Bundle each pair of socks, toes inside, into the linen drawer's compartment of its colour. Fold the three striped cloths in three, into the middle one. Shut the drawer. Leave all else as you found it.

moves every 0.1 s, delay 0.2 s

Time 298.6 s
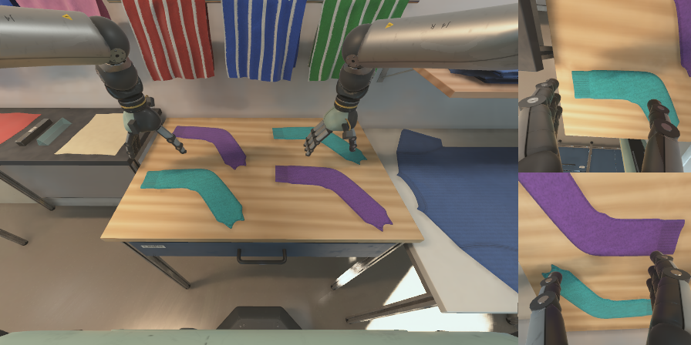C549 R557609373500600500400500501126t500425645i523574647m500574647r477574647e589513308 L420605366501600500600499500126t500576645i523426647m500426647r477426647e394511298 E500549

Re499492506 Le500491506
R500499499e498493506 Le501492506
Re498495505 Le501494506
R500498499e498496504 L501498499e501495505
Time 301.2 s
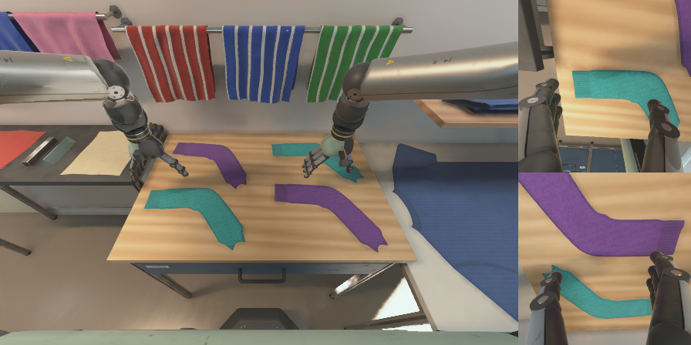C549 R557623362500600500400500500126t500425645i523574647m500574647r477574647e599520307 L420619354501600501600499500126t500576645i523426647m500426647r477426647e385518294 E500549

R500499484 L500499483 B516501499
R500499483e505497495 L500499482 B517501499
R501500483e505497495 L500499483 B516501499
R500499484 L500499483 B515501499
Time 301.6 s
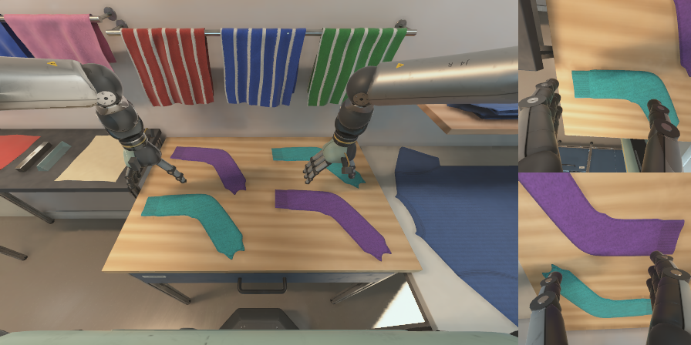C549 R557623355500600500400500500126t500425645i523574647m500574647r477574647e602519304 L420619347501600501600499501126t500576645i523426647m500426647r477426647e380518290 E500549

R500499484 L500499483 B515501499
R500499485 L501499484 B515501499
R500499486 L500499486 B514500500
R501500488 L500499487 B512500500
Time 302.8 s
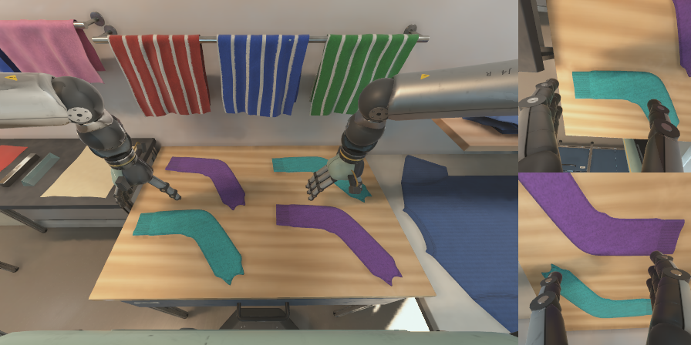C549 R557623341500600500400500499126t500425645i523574647m500574647r477574647e609518298 L420619332501600500600499501126t500576645i523426647m500426647r477426647e374519281 E500549

L501499499
hold
hold
hold
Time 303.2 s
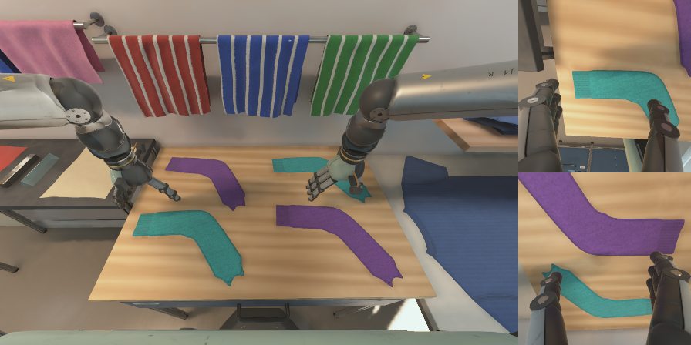C549 R557623341500600500400500499126t500425645i523574647m500574647r477574647e609518298 L420619332501600500600499501126t500576645i523426647m500426647r477426647e374519281 E500549

Li500498499r500498499
Li500491496r500491496
Li500483491r500483491
Li500481489r500481489
Li500480487r500480487
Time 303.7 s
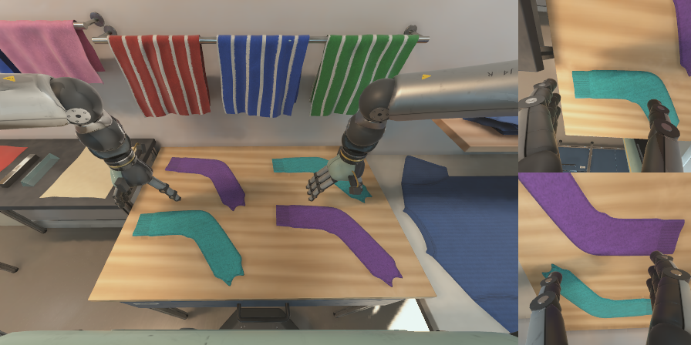C549 R557623341500600500400500499126t500425645i523574647m500574647r477574647e609518298 L420619332501600500600499501126t500576645i523418643m500426647r477418643e374519281 E500549

Li500486490r500486490
hold
hold
Li500498498r500498498
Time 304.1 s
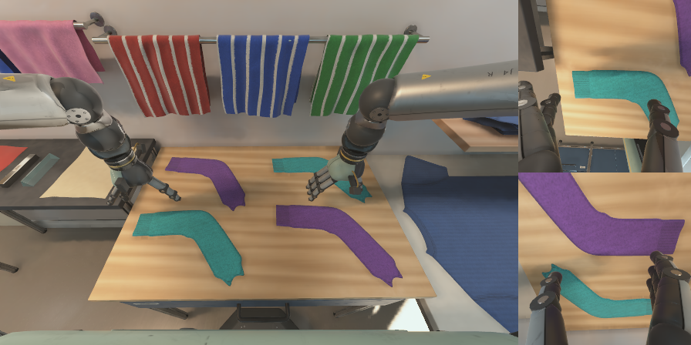C549 R557623341500600500400500499126t500425645i523574647m500574647r477574647e609518298 L420619332501600500600499501126t500576645i523399631m500426647r477399631e374519281 E500549

Li500498498r500498498 E500506
E500521
E500535
E500536
Lr500497497
Li500497497
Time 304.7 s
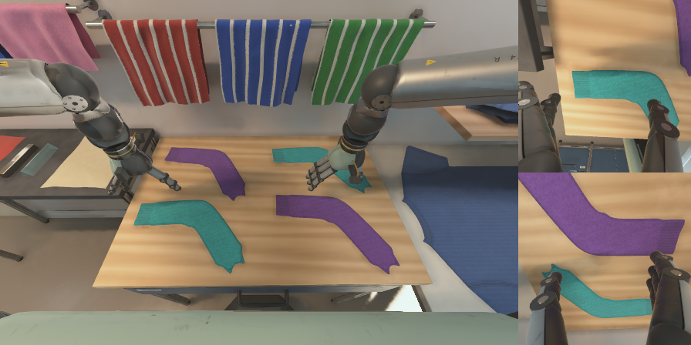C554 R557621342500600500400500499126t500425645i523574647m500574647r477574647e609517300 L420617333501600500600499501126t500576645i523399631m500426647r477399631e374517282 E500554

hold
hold
hold
hold
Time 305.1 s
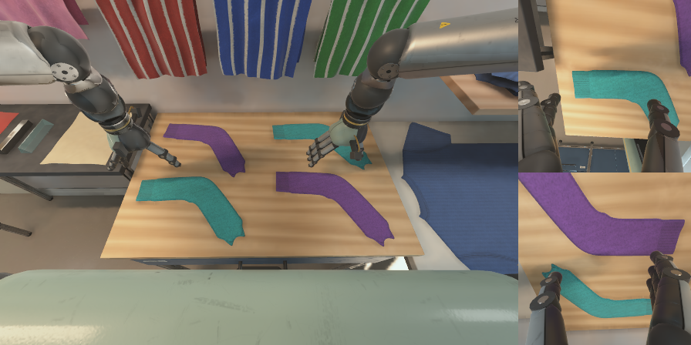C558 R557620343500600500400500499126t500425645i523574647m500574647r477574647e609516300 L420616334501600500600499501126t500576645i523399631m500426647r477399631e374516283 E500557

hold
R499499499 L500500502t500499501i500498498m500503501r500498498
R497499500500501500500e499506504 L499501506501500500500t500493503i500500499m500512504r500500499e500506505
R494500501500502500500t500504502i500498501m500498501r500498501 L499502512503501500500t500497500i500498498m500503500r500498498e499512506
R491500502500503500500t500501500i500499500m500499500r500499500 L498504518503501500500t500495501i500498498m500507502r500498498e500514509
R488499502500504500500t500503501 L496505526504501500500t500486504i500499499m500522504r500499499
R485499503500505500500t500510504i500495502m500495502r500495502 L495507532506501500500t500501498i500496496m500498498r500496497
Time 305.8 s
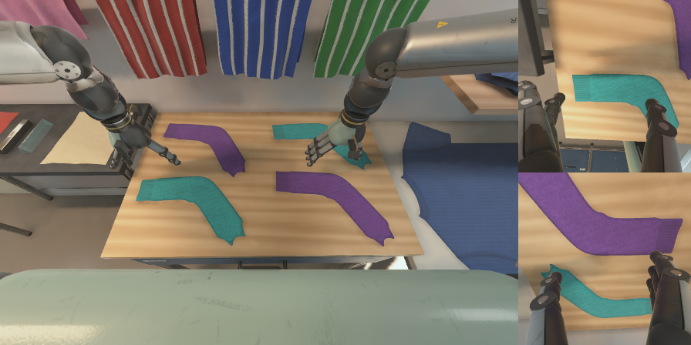C558 R555620344500600500400500501126t500426646i523573647m500573647r477573647e608517302 L419617339501600503600499500121t500571647i523401633m500433648r477401633e373520285 E500557

R483500503500506500500t500501499i500498499m500498499r500498499 L495508537507501500500t500500498i500496496m500496497e505514514
R481499504501507500500t500501498i500497499m500497499r500497499 L495508540508501500500t500503497m500491496e505518515
R480499504501507500500i500498499m500498499r500498499 L494508541508501500500t500499498m500498498e506514514
R480500504500507500500t500501498i500496499m500496499r500496499 L494508539509502500500t500494501i500496497m500508501r500499499e508509513
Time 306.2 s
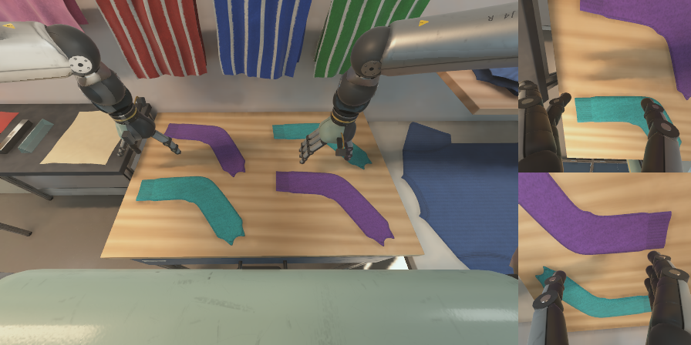C558 R548620345500600500400500509120t500431647i523569648m500569648r477569648e602517306 L417620354501599511600499498115t500568646i523402633m500436648r477400632e375525291 E500557

R479499504500507501500t500503499i500497500m500497500r500497500 L496507536509502500500t500498499i500495496m500499499r500498498
R480499504500507501500t500506502i500497501m500497501r500497501 L496507532509502500500t500496499m500501499
R480500503500507500500t500501500i500499500m500499500r500499500 L497506527509501500500t500498500i500498498m500503500
R480500503500507500500t500502500i500496500m500496500r500496500 L497506523508501500500t500488502i500502501m500520502r500501500
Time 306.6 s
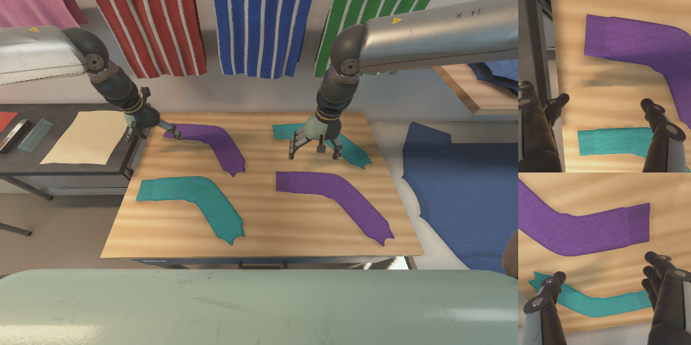C558 R539620347500600500402500520115t500432645i523565647m500565647r477565647e595518310 L415624371502597523600499496109t500565646i523399631m500438647r477400632e378529295 E500557

R479500504500507500500t500503499 L498505517507501500500t500499500i500499499m500501500r500497497
R479500504500507500500i500496500m500496500r500496500 L499504513506501500500t500498499m500500499
R480499503501507500500t500503500i500497500m500497500r500497500e481501508 L499504510t500500498
R481499503501507500500t500503500i500496500m500496500r500496500e482501507 L499504508502501500500t500498499m500501499
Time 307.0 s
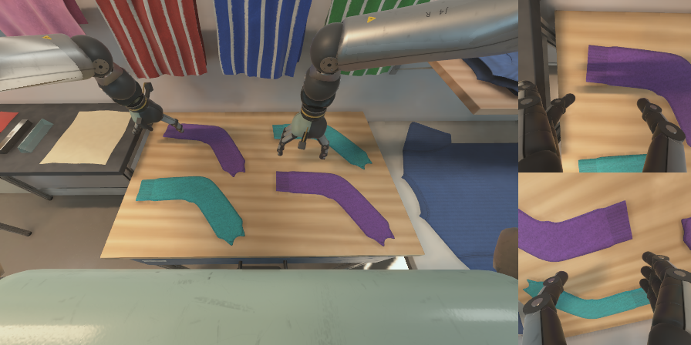C558 R529621349500600499405500531108t500435645i523561647m500561647r477561647e587519315 L413627381502594533600500494095t500559646i523401633m500446648r477402633e379531297 E500557

R481500503500507501500t500503500e481503507 L501504508t500498500m500502500
R480501503500507501500t500504500i500496500m500496500r500496500 L500504507t500490501i500500499m500515501r500499499
R480500504500507500500t500504500i500497500m500497500r500497500 L500503508501500500500t500498500i500498498m500501500r500497497
R480500503500507500500i500496500m500496500r500496500 L500503508t500497500m500501500
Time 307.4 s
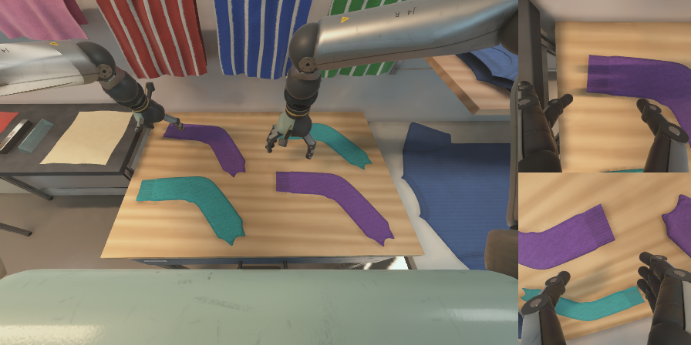C558 R522621351500600500408500539102t500438645i523558647m500558647r477558647e581520317 L413629385503594535600500493096t500558645i523399631m500445647r477401632e380533298 E500557

R480500502501507500500t500503500 L500504506501500500500t500499499m500497499
R481500502501507500500t500503500i500496500m500496500r500496500 L500503506t500498499m500502499
R481500503500507500500t500504500i500496500m500496500r500496500 L500503506501501500500t500496500
R480500503500507501500t500504500i500496500m500496500r500496500 L501503506t500492501i500498498m500512500r500497497
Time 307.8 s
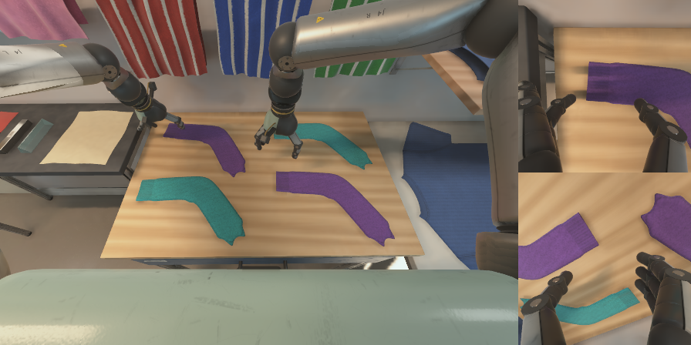C558 R513621353500600500413500549095t500442645i523554647m500554647r477554647e573521319 L412631388503593536600500493088t500554645i523401632m500449647r477402633e382534300 E500557

R480501502501508501500t500504500i500497500m500497500r500497500 L500503505501500500500t500499500i500497497m500501500r500496496
R480502502501508500500t500504500i500496500m500496500r500496500 L500502504t500497500m500502500
R481503502500508500500t500504500e477505503 L500502504501500500500
R481504502500507500500t500504500i500496500m500496500r500496500e477505502 L501502504501501500500t500497500m500502500
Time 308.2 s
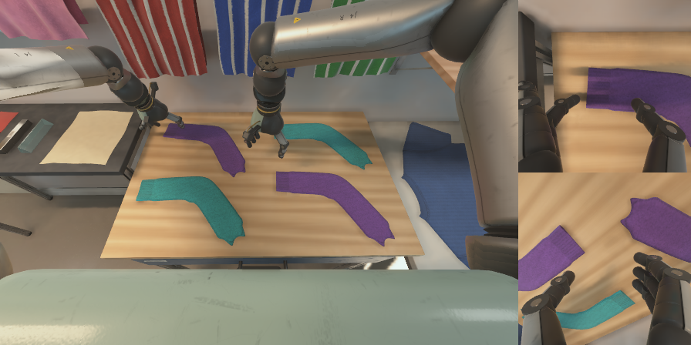C558 R502622354500600500420500560086t500446645i523550647m500550647r477550647e563524321 L412633392503593537600500492077t500550645i523401632m500455647r477402633e383536302 E500557

R481506502500507500500t500504500i500496500m500496500r500496500 L501502503t500497500
R481507502500508500500t500504500i500495500m500495500r500495500 L500502503501500500500t500497500m500504500
R480508502501508501500t500504500 L500502503t500497500
R480509502501508501500t500504500i500496500m500496500r500496500 L500502502501500500500t500497500m500504500
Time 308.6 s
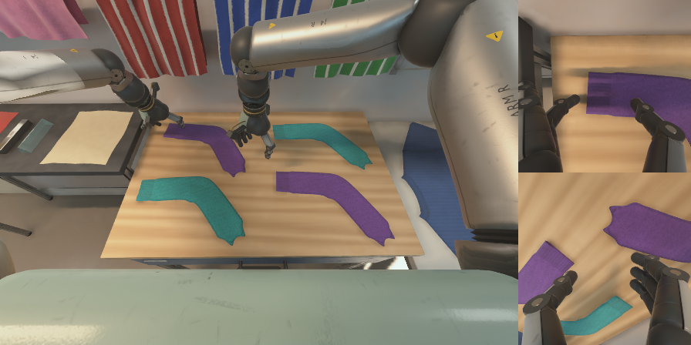C558 R494624356500600499427501569078t500450645i523545647m500545647r477545647e554527322 L412635394504593538600500491074t500548645i523401632m500456647r477402633e384537303 E500557

R480510501500508500500t500504500i500497500m500497500r500497500 L501501502501501500500t500497500m500503500
R480510501500508500500t500504500i500496500m500496500r500496500 L501500501t500496500m500504500
R480510501501508500500 L500500501501500500500t500496500
R481510502501507500500t500504500i500496500m500496500r500496500 L500500501t500495500m500504500
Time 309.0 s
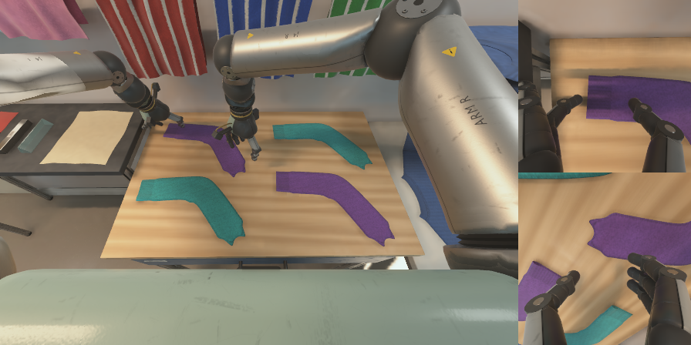C558 R484629357500600499436501577070t500454645i523541647m500541647r477541647e544533322 L412636395504592539600500491067t500545645i523401632m500460647r477402633e385538304 E500557

R483510501500507501500t500505500 L501500500501500500500t500495500
R486509501500506501500i500497500m500497500r500497500 Lt500495500
R489507500501505500500t500505500 L501499499501501500500t500493499i500498498m500511498r500496497
R491505500501504500500t500505500i500497500m500497500r500497500 Lt500499500i500497497m500501500r500495496
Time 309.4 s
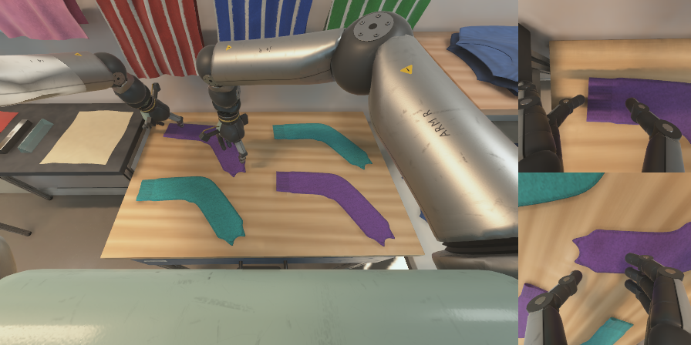C558 R476634358500600499445501584062t500458645i523538647m500538647r477538647e536538321 L412636396504592540600500491059t500540645i523401632m500463647r477402633e385538304 E500557

R494503499t500512498i500493499m500493499r500493499 Lt500499500i500497498
R497502499500501500500t500501500i500499500m500499500r500499500 Lt500501500i500497498r500498498
Rt500499500i500501500m500501500r500501500 Li500496496r500498498
Ri500503500m500503500r500503500 Lr500497497
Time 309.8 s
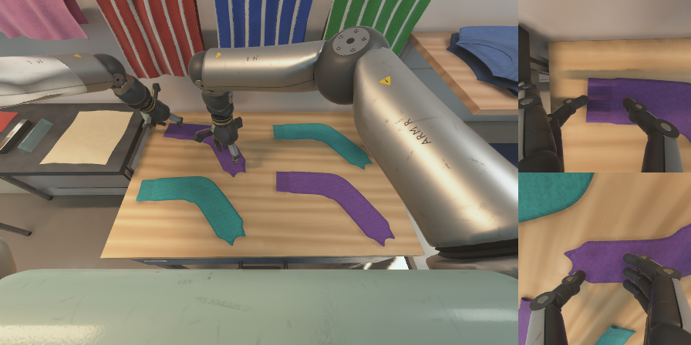C558 R473636358500600500449500586050t500466645i523533646m500533646r477533646e532540320 L412636396505591540599499490053t500537645i523400632m500466646r477400632e384538303 E500557

Li500497497r500495496
Li500497498r500497497
Lr500497497
Li500497497r500497497
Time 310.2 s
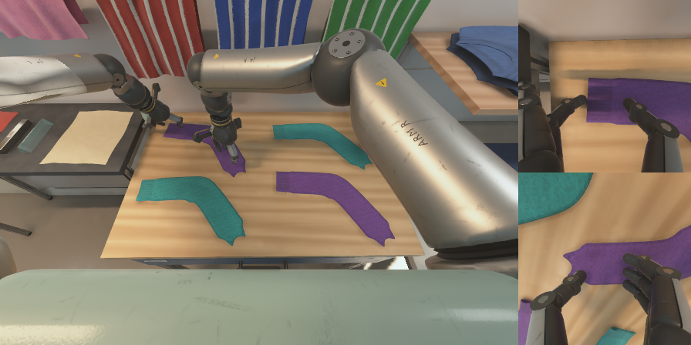C558 R472636358500600500450500586054t500463645i523535646m500535646r477535646e532540320 L412636396505591540599499490054t500537645i523400632m500465647r477401632e384538303 E500557

R502498498 L500498499i500499499r500495495
L501497498i500499499
Lr500496496
Lr500497497
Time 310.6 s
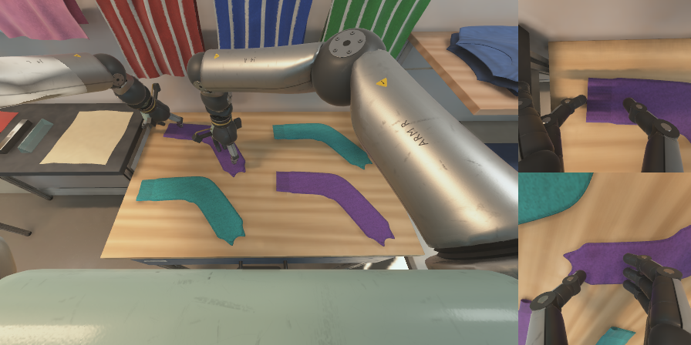C558 R472636358500600500450500586055t500463645i523535646m500535646r477535646e532540320 L412636396505591540599499490054t500537645i523398629m500465647r477400631e384538303 E500557

hold
Lr500496497
R502500498 L501499499
R502501498 L502501498500500501500
R502502498 L503502498r500496496
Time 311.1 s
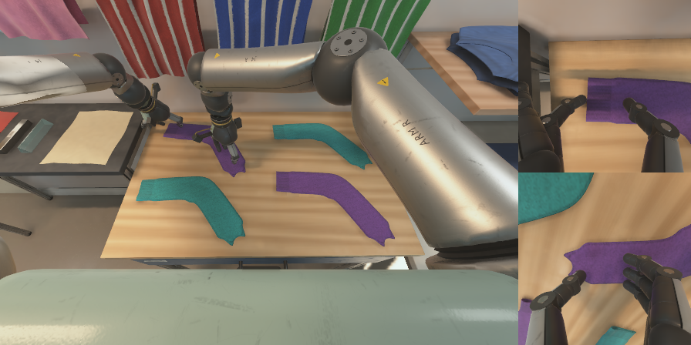C558 R473636358500600500450500586055t500463645i523535646m500535646r477535646e532540320 L412636396505591540599499490054t500537645i523397629m500465647r477399630e384538303 E500557

R502503498 L504503497500499501500r500495495
R503504497 L505504497
R503504497 L506504497501500501500
R503504498e499502500 L506503498r500499500
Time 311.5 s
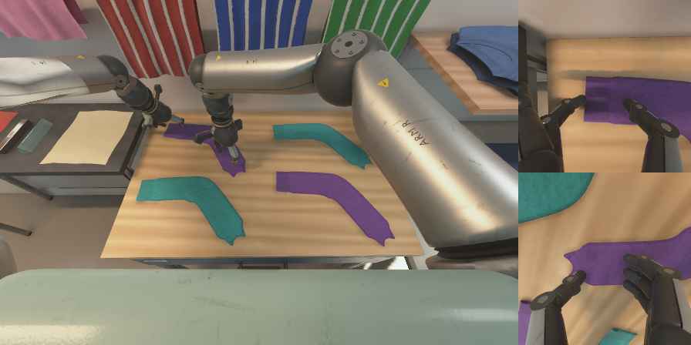C558 R473638358500600500450500586055t500463645i523535646m500535646r477535646e533541321 L413638395503591540600501491054t500537645i523397629m500465647r477395627e385539304 E500557

R503504498e499502500 L506503498500500501500r500502502
R502503497e499502500 L505503498r500503503
R502503497 L504503498
L503501498
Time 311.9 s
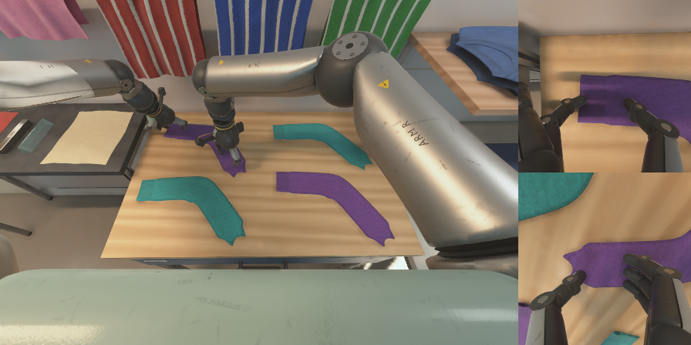C558 R474640357500600500450500586055t500463645i523535646m500535646r477535646e534541321 L415640395502591541600502491054t500537645i523397629m500465647r477396628e386540305 E500557

hold
hold
hold
R501501499 L501500499
R501502499 L501501499
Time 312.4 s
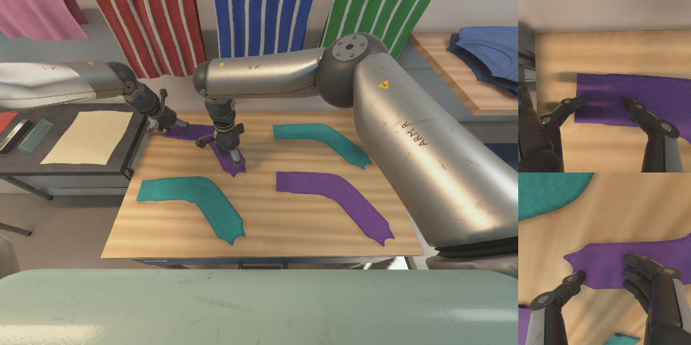C558 R474640357500600500450500586055t500463645i523535646m500535646r477535646e534542321 L416641394502591541600502491054t500537645i523397629m500465647r477397629e386540305 E500557

hold
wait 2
R501500498 L501500499
R502501499 L501501499
R502501499
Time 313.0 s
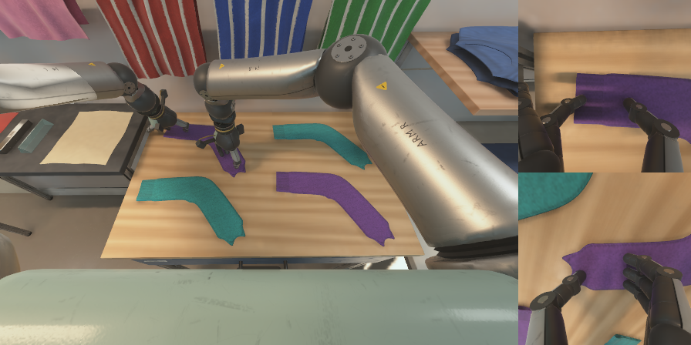C558 R474641357500600500450500586055t500463645i523535646m500535646r477535646e533542321 L416641395502591541600502491054t500537645i523397629m500465647r477397629e386540305 E500557

R501500499
hold
hold
R501500499 L500501499500499501500
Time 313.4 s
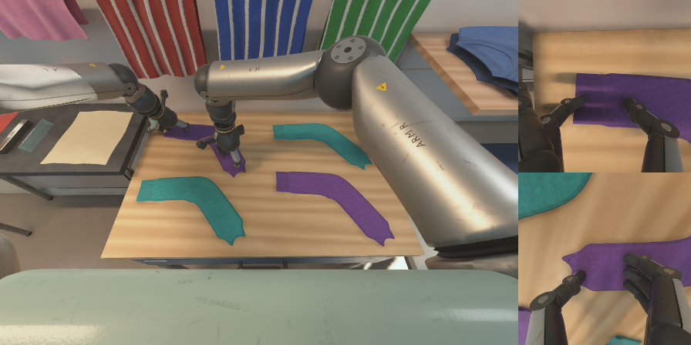C558 R474642357500600500450500586055t500463645i523535646m500535646r477535646e533543321 L416642395502591541600502491054t500537645i523397629m500465647r477397629e386540305 E500557

R501501499 L501502499
hold
R501500499
L500502499t500501501
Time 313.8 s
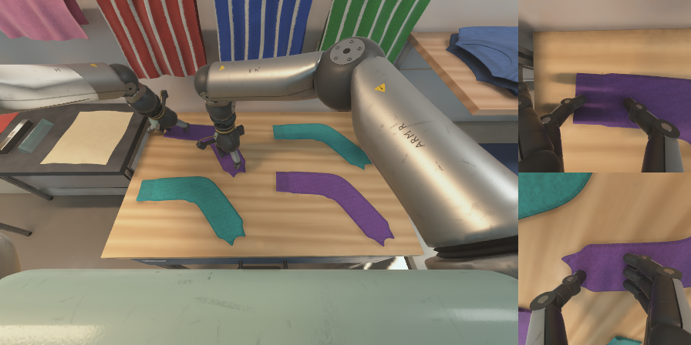C558 R474642357500600500450500586055t500463645i523535646m500535646r477535646e533543321 L416642395502591541600502491054t500537644i523397629m500465647r477397629e386541306 E500557

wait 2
R501501499
hold
R501501499
L500502499500500501500
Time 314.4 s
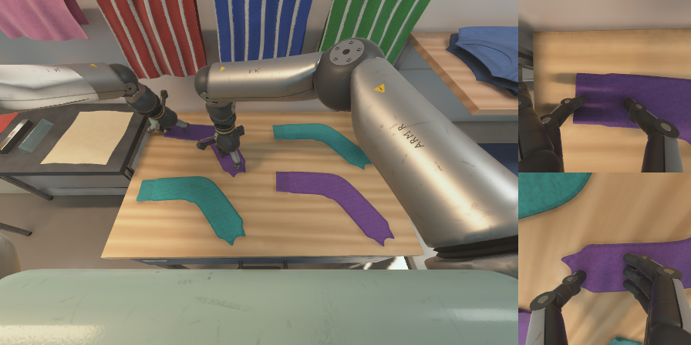C558 R474643357500600500450500586055t500463645i523536646m500536646r477536646e533543322 L416642395502591541600502491054t500537645i523397629m500465647r477397629e386541306 E500557

hold
Lt500501501
hold
R501502499i500500501m500500501
Rr500501501
R501503499500500500500
R501503499m500501500 Lt500501500
Ri500501500
hold
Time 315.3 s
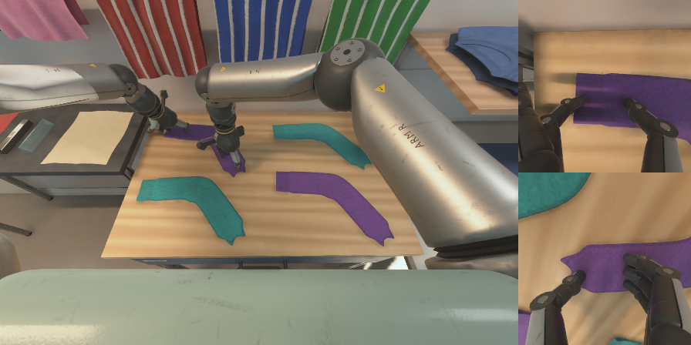C558 R474643357500600501450499586055t500463645i523535647m500535647r477536647e534543322 L416642395502591541600502491055t500537645i523397629m500465647r477397629e386541306 E500557

Rt500502500i500498500m500499500r500498500 Lt500499500m500502500
R501502500t500504500m500498500 L502502499t500494499i500502501m500508499r500502502
R500502501t500512498i500494499m500494499r500493499 L503502499t500486497i500506505m500520495r500505504
R500502501t500523494i500488498m500488498r500488498 L503501499t500476493i500506505m500534488r500506505
R500502501t500532489i500482496m500483496r500482496 L503501499t500470490i500506505m500538483r500506505
R500501501i500483497m500484497r500483497 L503500498t500504502i500496497m500488504r500496497
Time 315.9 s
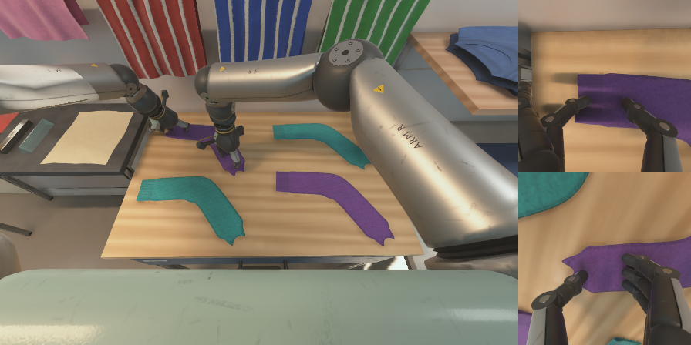C558 R473643358500600500450500586040t500472643i523530646m500530646r477530646e533544321 L417642395502591541600502491026t500527643i523402632m500483642r477401632e387541306 E500557

R500500500t500514496 L504498498t500511505m500478510
R500499500t500501502i500495500m500495500r500494500 Lm500475510
R500499501t500496505i500499502m500498502r500498502 L504499498t500507503i500498498m500492503
R500500501t500492505i500502502m500501502r500502502 L504500498t500505503
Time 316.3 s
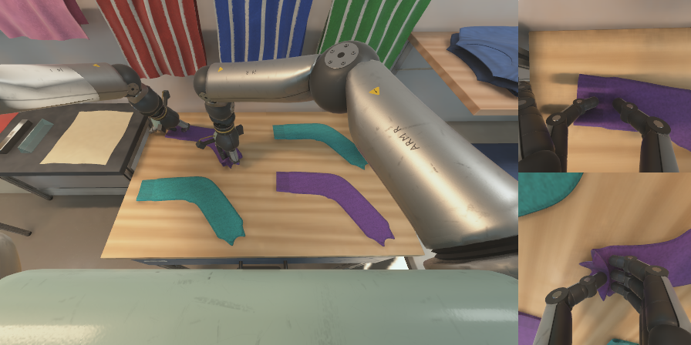C558 R473643359500600500450500586003t500494637i523514643m500515643r477514643e531544321 L418642395501591541600502491029t500524644i523398630m500477646r477398629e387540306 E500557

R500500501t500489505i500505502m500504502r500505502 L504501499t500501501m500501500
R500500501t500486505i500507502m500507502r500508502 L504501499t500496500m500506499
R499500502t500490504i500505502m500505502r500505502 L504502498t500486495i500504504m500521493r500503502
Rt500492504r500504502 L504501498t500476490i500506505m500535483r500505505
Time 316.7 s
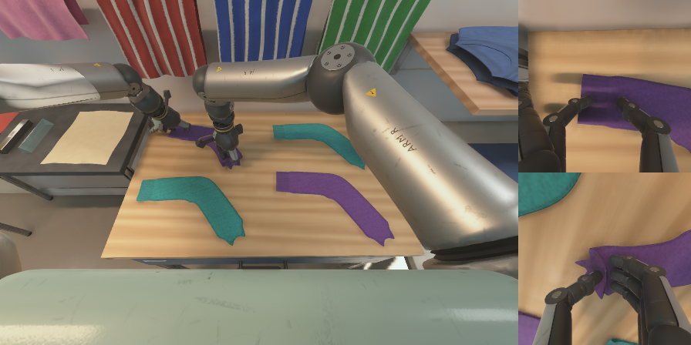C558 R472643360500600500450500586014t500485642i523517645m500517645r477517645e530544321 L419642395501591541600502491030t500524645i523397629m500477646r477397629e387541307 E500557

R500501501t500497502r500501501 L503501499t500471486i500506505m500539477r500506505
R500501501t500499501 L504500499t500480491i500506505m500522488r500506505
R500502501t500510497i500495499m500495499r500495499 L504499499t500487495i500506505m500513495r500506505
R500502501t500521491i500489497m500489497r500489497 L504498499t500507505i500494495m500486509r500494495
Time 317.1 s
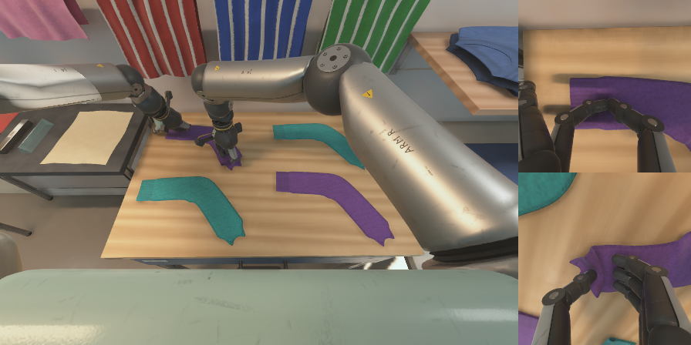C558 R472643361500600500450500586023t500479645i523519646m500520646r477519646e529544320 L420642394501591541600502491000t500510640i523403634m500499638r477403634e388541307 E500557

R500502501t500530484i500484494m500484494r500484494 L503498499t500504503i500493494m500493506r500494494
R500501501i500486495m500486495r500486495 L503499499t500494498i500496496m500507498r500496497
R500500501t500516491i500490497m500488496r500490496 L504499498t500502502i500496497m500497503r500496497
R500500501t500513494r500494498 Lm500496502
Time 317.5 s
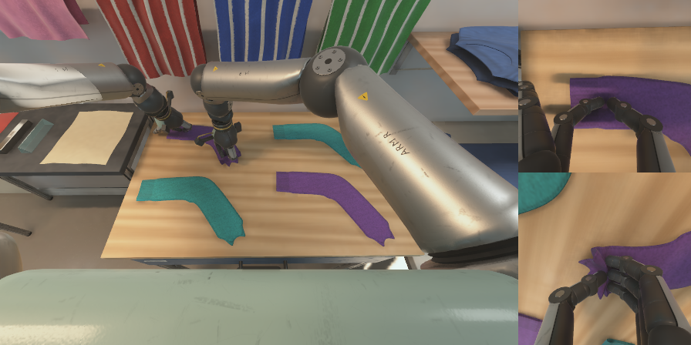C558 R471643362500600500450500586000t500498637i523506642m500513644r477505642e528545319 L421642394501591541600502491001t500512643i523400631m500493644r477400631e388541307 E500557

R500500500i500496499m500485495r500495499 L503499499t500493497i500501500m500511495r500501500
Ri500497499 Lt500482491i500506505m500528483r500505504
Rt500509496i500497500 Lt500481491m500528483r500506505
Rm500484494r500497499 Lt500481490i500506505m500527482r500506505
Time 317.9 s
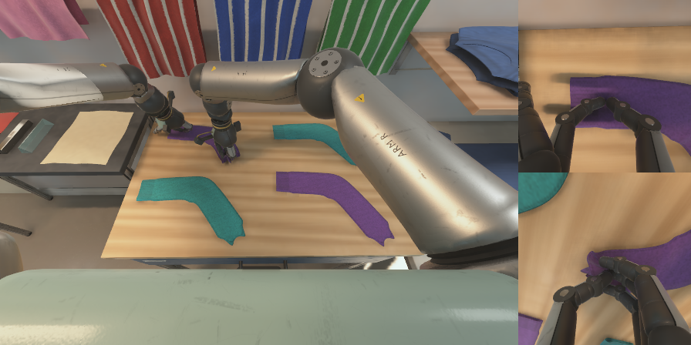C558 R471643362500600500450500586000t500502636i523501641m500514646r477501641e527545319 L422642394501591541600502491000t500509642i523401632m500497643r477400631e389541307 E500557

Rt500511494i500497499m500482493r500496499 Lt500477487i500506505m500532477r500506505
Rt500512493i500496499r500496499 Lt500476486i500507505m500533476r500507505
Rm500481493r500496499 Li500507504m500533475r500507504
Rt500513493 Li500505503r500507504
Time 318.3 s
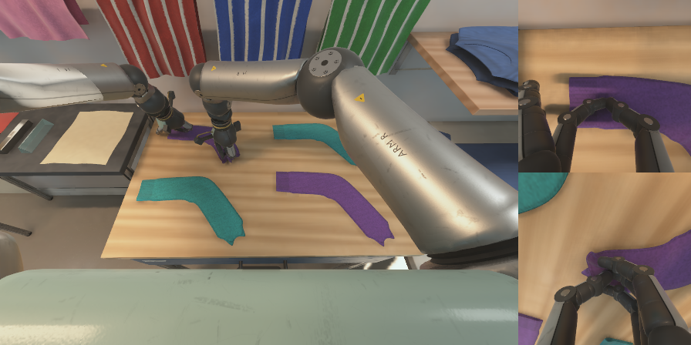C558 R471643362500600500450500586000t500502637i523499641m500514646r477499641e527545319 L422642394501591541600502491000t500508642i523408638m500497643r477407637e389541307 E500557

Ri500497499m500480493r500496499 Li500506503m500534475r500507504
R501502499t500514492i500497499m500480492 Li500507504r500507504
Rt500514491m500479492r500496498 Lr500507504
Ri500498500r500495498 Li500505503
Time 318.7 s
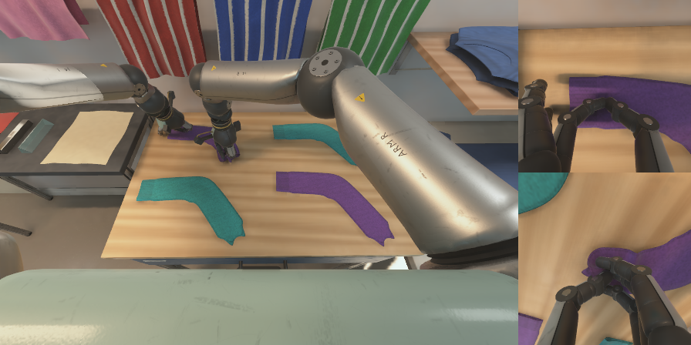C558 R471643363500600500450500586000t500503638i523496640m500514647r477498642e527545319 L422642394501591541600503491000t500508642i523416642m500497643r477416642e389541308 E500557

Lt500479488m500531478
Rt500515490i500498499m500478491 Lt500476486m500534475
Lr500503501
Li500500499
Lm500534474
